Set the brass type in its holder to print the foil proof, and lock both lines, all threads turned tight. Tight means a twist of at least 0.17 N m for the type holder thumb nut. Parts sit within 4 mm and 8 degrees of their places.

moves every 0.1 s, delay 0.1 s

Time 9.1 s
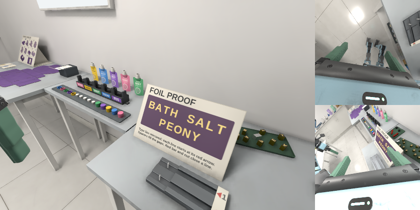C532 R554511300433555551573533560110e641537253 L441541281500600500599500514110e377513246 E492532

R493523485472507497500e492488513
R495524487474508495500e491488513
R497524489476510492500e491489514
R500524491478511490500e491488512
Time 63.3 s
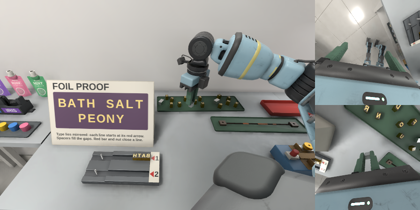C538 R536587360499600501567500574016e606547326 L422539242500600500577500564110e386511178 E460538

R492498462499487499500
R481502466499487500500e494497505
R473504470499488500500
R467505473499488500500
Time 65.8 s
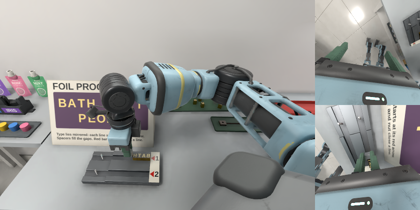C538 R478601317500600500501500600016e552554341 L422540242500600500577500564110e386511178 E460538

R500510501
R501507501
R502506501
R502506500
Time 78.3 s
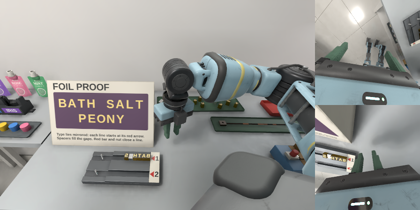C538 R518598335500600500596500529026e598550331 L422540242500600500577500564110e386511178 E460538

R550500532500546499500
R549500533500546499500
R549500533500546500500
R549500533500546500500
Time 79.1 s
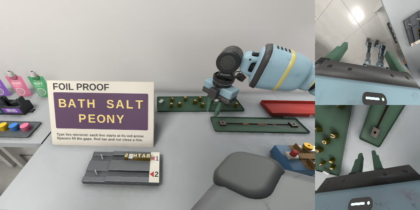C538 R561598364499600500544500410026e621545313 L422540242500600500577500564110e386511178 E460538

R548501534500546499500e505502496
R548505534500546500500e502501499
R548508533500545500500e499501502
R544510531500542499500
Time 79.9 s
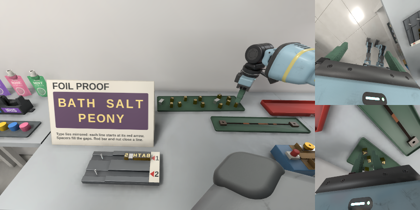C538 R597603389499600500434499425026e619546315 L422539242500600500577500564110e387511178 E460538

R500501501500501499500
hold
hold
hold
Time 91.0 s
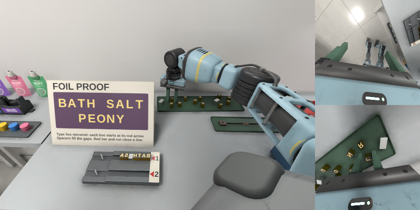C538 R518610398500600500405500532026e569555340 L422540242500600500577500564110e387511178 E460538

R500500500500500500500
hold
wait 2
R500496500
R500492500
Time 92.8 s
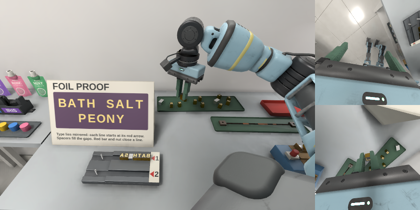C538 R522576355499600501429499570016e593545334 L422540242500600500577500564110e387511178 E460538

R479495456499518499500e488493505
R473499459499518500500
R468506463498517500500
R463510467499517500500
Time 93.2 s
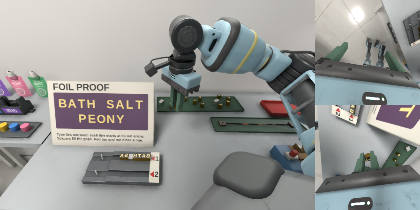C538 R512576336500600501450499587016e585544337 L422540242500600500577500564110e386511178 E460538

R458514471499518500500
R453519474500518500500e452501509
R448526477500518500500
R444531481500518500500
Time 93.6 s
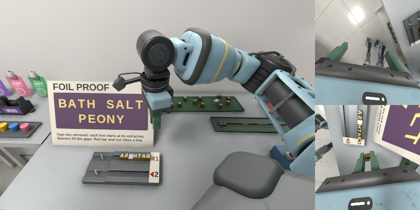C538 R493583324500600500474500597016e564545341 L422540242500600500577500564110e386511178 E460538

R443536486500517500500
R444537490500515500500
R458528493500510501500
R476517497501506501500
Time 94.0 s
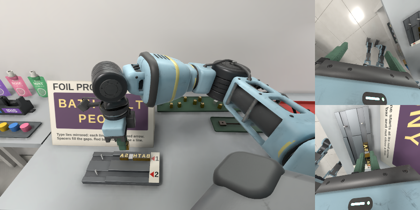C538 R472596318501600500496500600016e545551340 L422540242500600500577500564110e386511178 E460538

R491508500
hold
hold
R501499501
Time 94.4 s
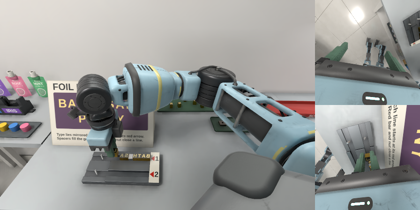C538 R465601317500600500501500600016e540553339 L422540242500600500577500564110e386511178 E460538

R503499501
R503504501e502499501
R501509500e502501501
R500510500
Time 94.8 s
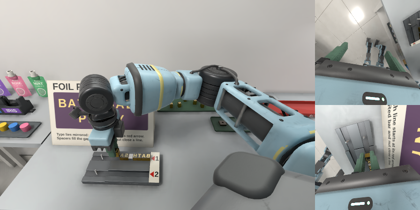C538 R466602317500600500501500600016e541553339 L422539242500600500577500564110e387511178 E460538

R500509500
R501508501
R501506501
R501505500
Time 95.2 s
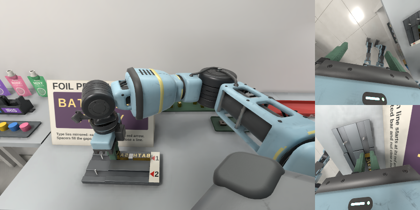C538 R467605317500600500501500600016e541554339 L422539242500600500577500564110e387511178 E460538

R502506500
R502504500
hold
hold
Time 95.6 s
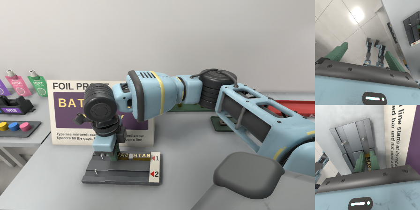C538 R467607317499600500501500600016e542555339 L422539242500600500577500564110e387511178 E460538

R501500500500500499510
hold
hold
R500500500
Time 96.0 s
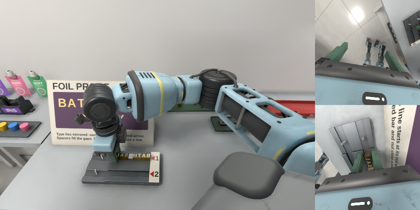C538 R467607317500600500501500600026e541555339 L422539242500600500577500564110e387511178 E460538

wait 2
R500495500500500500497
R501488500
R508477497500501501500
R518468496499503501500
R534465501499506500500
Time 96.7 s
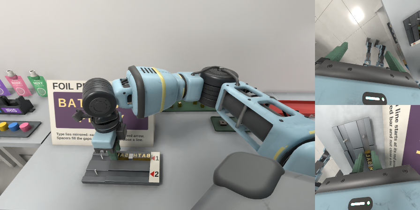C538 R469602317500600500502500600023e543553339 L422539242500600500577500564110e387511178 E460538

R547467508500510499500e544482505
R554476517500512499500e554485502
R555485524499513500500
R554492529499514500500
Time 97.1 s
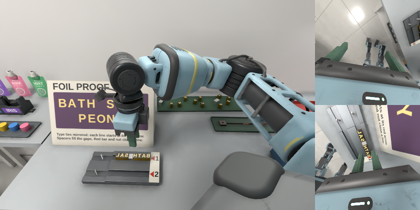C538 R487589320500600501515499599023e560547341 L422540242500600500577500564110e386511178 E460538

R552496533500514499500
R549498535500513499500
R548501537500513500500
R546503538500514500500
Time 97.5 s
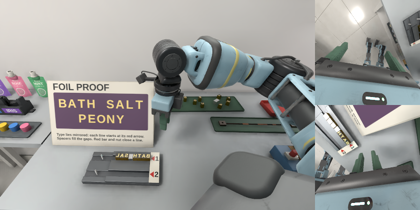C538 R509586334500600500535500594023e585547337 L422540242500600500577500564110e386511178 E460538

R546504540500514500500
R545505541500513500500
R544506542501513499500
R543507543501513499500
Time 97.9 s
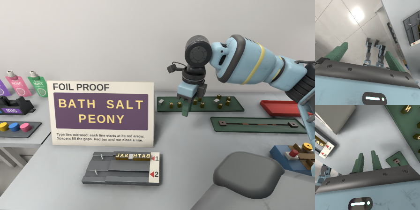C538 R532588354499600500555501583023e605547327 L422540242500600500577500564110e386511178 E460538

R542508543500514500500
R542509544500514500500
R542509544501513500500
R542509544501513500500
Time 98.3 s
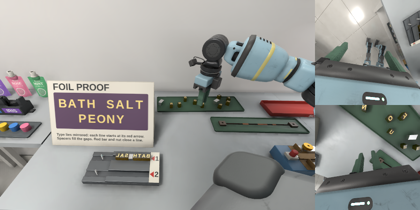C538 R550592373500600499571501570023e610548324 L422540242500600500577500564110e386511178 E460538

R541510545501513500500
R541514544501513499500
R541517543501513499500e488501510
R538518540501513500500e485501511
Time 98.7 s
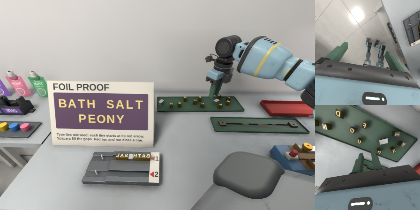C538 R566596390500600499582501557023e608549325 L422540242500600500577500564110e386511178 E460538

R533516535501511500500e482501512
R523512523501507499500e485503510
R511506512501504499500
R503504504
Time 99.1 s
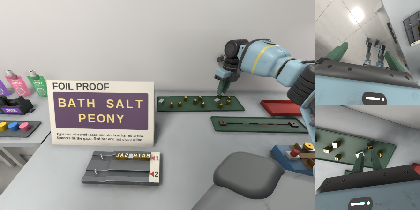C538 R581603404500600500591500542023e601549329 L422539242500600500577500564110e387511178 E460538

R500501502
hold
hold
hold
hold
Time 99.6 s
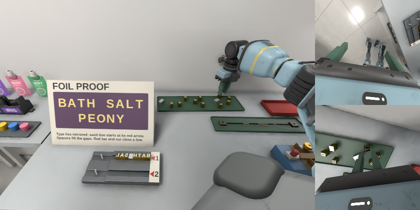C538 R582603405500600500591500542023e601549330 L422539242500600500577500564110e387511178 E460538

R499500500
hold
R499500500
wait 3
R501506501500499500500
R501511501500498500500
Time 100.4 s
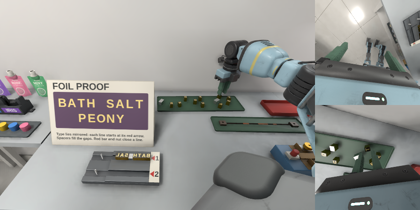C538 R582603405500600500591500542023e600549330 L422539242500600500577500564110e387511178 E460538

R501514500500498500500
R501513500
R500509500
R500505500
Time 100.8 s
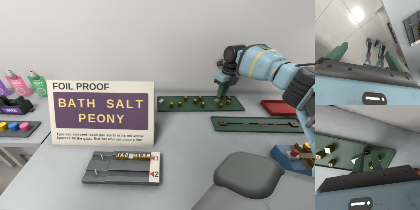C538 R582609405500600500590500544023e600550330 L422539242500600500577500564110e387511178 E460538

hold
hold
R500500500500500500477
hold
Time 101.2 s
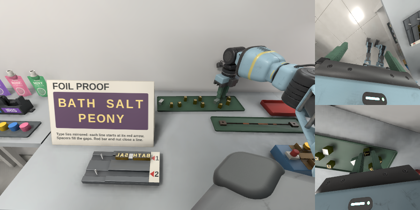C538 R582610405500600500590500544020e600551330 L422539242500600500577500564110e387511178 E460538

hold
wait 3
R500496500
R500492500
R500486500
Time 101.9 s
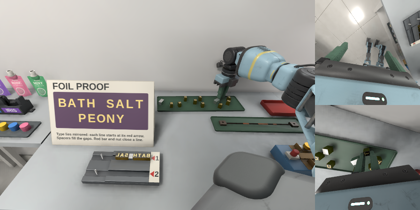C538 R582609405500600500590500544016e600551330 L422539242500600500577500564110e387511178 E460538

R498481498500498500500
R491478493500491500500
R483478485500482500500
R471479474500469500500
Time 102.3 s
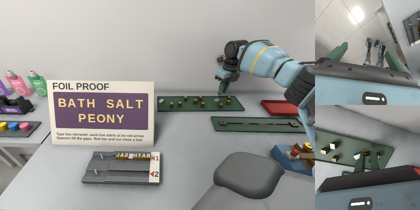C538 R580602404500600500587500549016e601549329 L422539242500600500577500564110e387511178 E460538

R462481465500459500500
R458484459500453500500
R457487457499451500500
R456488457499450500500
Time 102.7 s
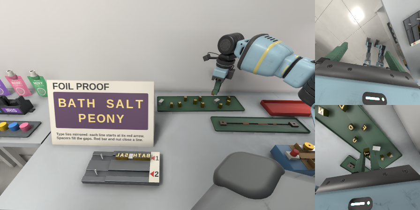C538 R566593390500600501547499588016e608547325 L422539242500600500577500564110e387511178 E460538

R456488457499450500500e501495501
R456488456499451501500
R456487456499451501500
R456489457500450500500
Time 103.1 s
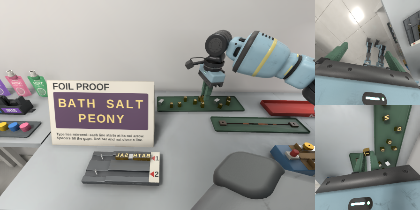C538 R545587369500600500466500594016e607546326 L422540242500600500577500564110e387511178 E460538

R455489457500450500500
R455491458499451500500
R454492459499451500500e470496517
R454493460500451501500
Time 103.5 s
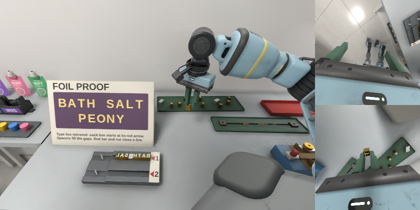C538 R526583350501600500411500545016e597545332 L422540242500600500577500564110e387511178 E460538

R453494461500451501500
R453497463500451501500
R452499465500451500500e452497514
R451503466500451500500
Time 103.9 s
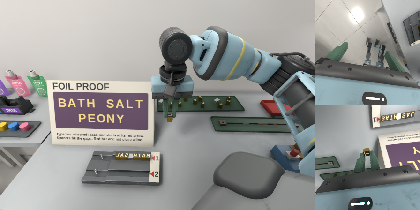C538 R508581336500600500402500481016e583545337 L422539242500600500577500564110e387511178 E460538

R449506468500451501500
R446513471500451501500
R445520476500452501500e443509500
R445529482500455501500e447511496
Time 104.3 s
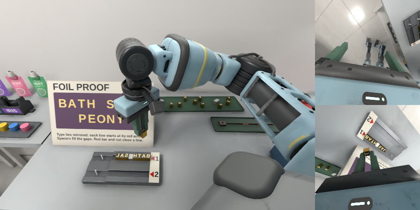C538 R482585320500600500448500414016e552548341 L422540242500600500577500564110e386511178 E460538

R449533490500460501500
R462531498501473501500
R478525504501486501500
R490513505
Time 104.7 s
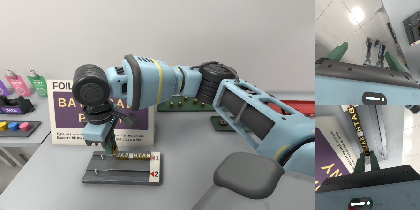C538 R465596316500600500494500400016e538551338 L422539242500600500577500564110e387511178 E460538

R498504503500499500500
hold
hold
R500500501
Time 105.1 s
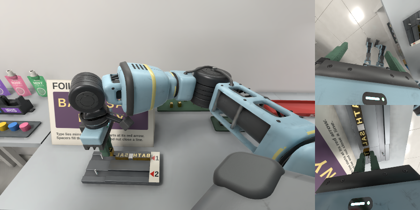C538 R462600317500600500499500400016e536553338 L422539242500600500577500564110e387511178 E460538

hold
R500503500
R501509500
R501512500
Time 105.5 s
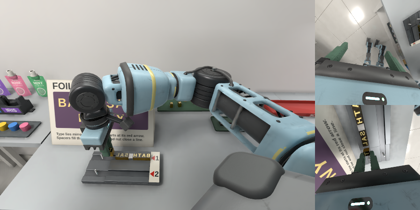C538 R462601317500600500499500400016e536553338 L422539242500600500577500564110e387511178 E460538

R501511501
R500508501
R501506501
R502506500
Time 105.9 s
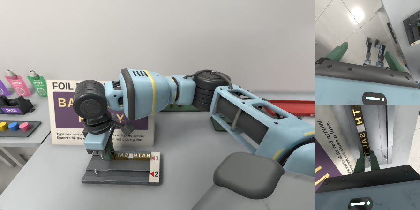C538 R462605317500600500499500400016e537556338 L422539242500600500577500564110e387511178 E460538

R503506500
R502505500
hold
hold
hold
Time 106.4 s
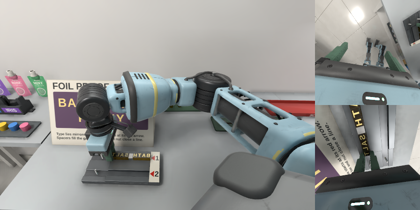C538 R463607317500600500499500400016e538557338 L422539242500600500577500564110e387511178 E460538

R501502500500500500510
hold
hold
hold
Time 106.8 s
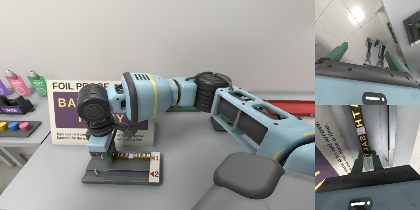C538 R463607317500600500499500400026e538557338 L422539242500600500577500564110e387511178 E460538

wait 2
R500495500
R500489500
R504478501500502500500
R512466502500505500500e510480504
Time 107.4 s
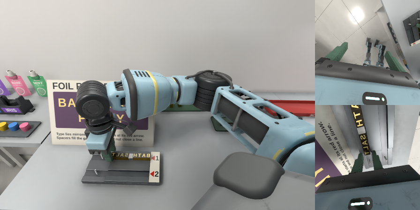C538 R464604317500600500498500400026e538556338 L422539242500600500577500564110e387511178 E460538

R526450505500512500500
R540439508499518500500
R548439512499522500500e545464505
R549444515499524499500e548460501 Le500501502
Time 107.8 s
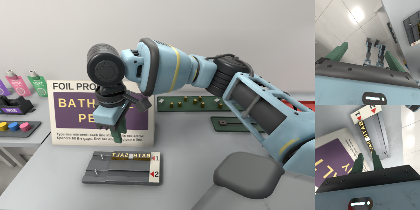C538 R479579321499600500474500404026e553542341 L422539242500600500577500564110e387511178 E460538

R546450517499525499500e547463496
R542457519500525500500e543471493
R539465521500525499500e540476491
R535472523499525499500e532486492
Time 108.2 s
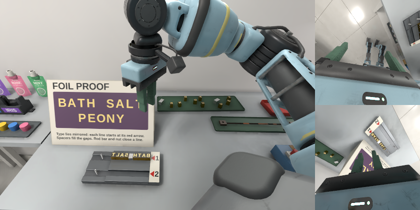C538 R498560329500600500440500420026e572528338 L422539242500600500577500564110e386511178 E460538

R530479526499525500500e527493493
R526486528499524500500
R522492531500524499500
R518499533500525499500
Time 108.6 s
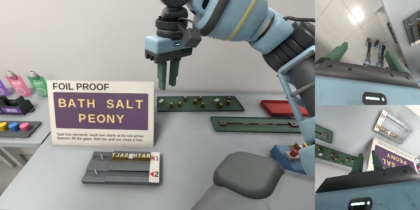C538 R510553342500600500415499448026e582527336 L422540242500600500577500564110e386511178 E460538

R513507535500525499500
R510513537500524500500
R506520539501524500500
R502526541501525499500e497506502
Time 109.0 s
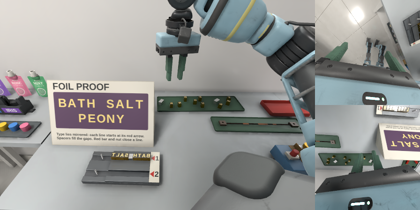C538 R514558357500600500401499483026e584531336 L422540242500600500577500564110e386511178 E460538

R497533543500525499500e491508504
R493541545500525500500e485509506
R489552548501524500500
R486559549501524500500
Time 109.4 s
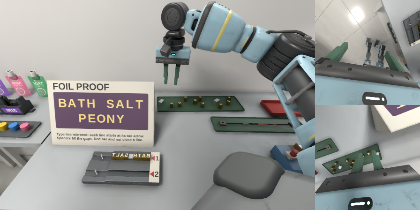C538 R512573374500600499401500516026e580533337 L422540242500600500577500564110e386511178 E460538

R484564547501523500500
R483562543501520500500
R487545530501513500500
R491526515501507500500
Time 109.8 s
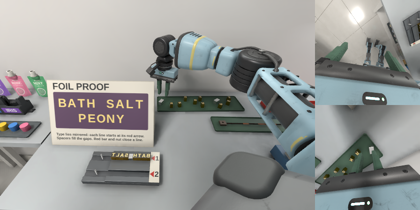C538 R506601394500600499412501548026e562545341 L422540242500600500577500564110e387511178 E460538

R495510506
hold
R500500500
hold
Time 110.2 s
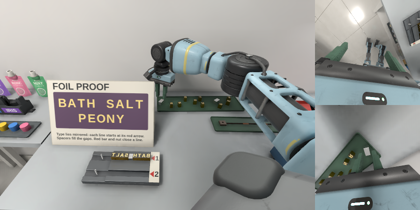C538 R504603396500600500413500550026e559546341 L422540242500600500577500564110e386511178 E460538

R500501500
R500506500
R501512500
R501514500
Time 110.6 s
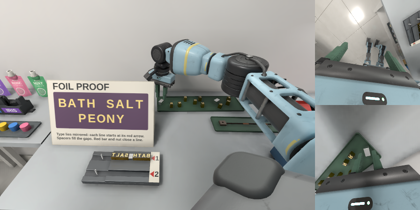C538 R505606396500600500413500550026e559547341 L422540242500600500577500564110e386511178 E460538

R501513501
R500509500
R500505500
R500502500
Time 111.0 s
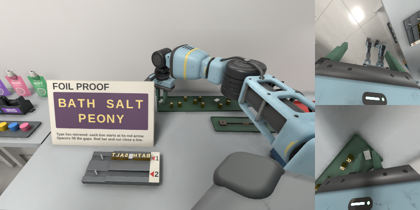C538 R505610396500600500413500550026e559549341 L422540242500600500577500564110e386511178 E460538

hold
R500500500500501500474
hold
hold
